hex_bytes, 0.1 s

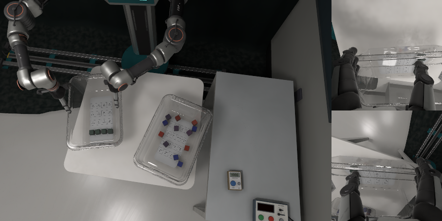R -533 1108 470, 4 100 0, -26 1 97, 126, tips 0 -77 145, 23 74 147, 0 74 147, -23 76 145. L -258 1108 504, -5 100 0, -4 0 -100, 126, tips 0 77 144, 23 -74 147, 0 -75 146, -23 -75 146. Base. Camera 2010, 0 94 34, 100 0 0

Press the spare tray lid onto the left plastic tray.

80080080080080080000780080F80C8008008008008008008007F48048008008008008008000D9800800800800800800800800800800800800800800800
